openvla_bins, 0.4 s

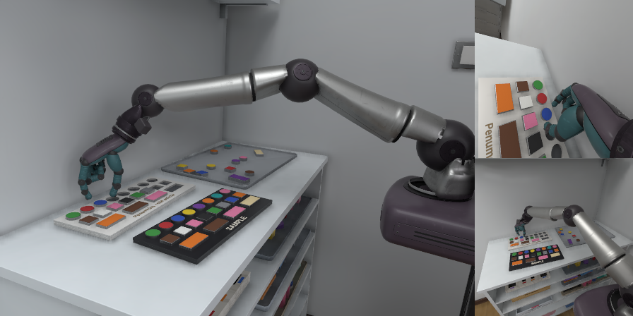R -312 79 859, -5 96 27, -93 6 -37, 23, tips 15 21 124, 16 74 126, 6 44 65, -10 43 57, -22 42 52. Base. Camera 362, 5 -96 -27

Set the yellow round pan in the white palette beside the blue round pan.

166 105 180 127 149 134 64 128 128 128 128 127 128 128 128 132 128 127 132 128 127 131 128 128 128
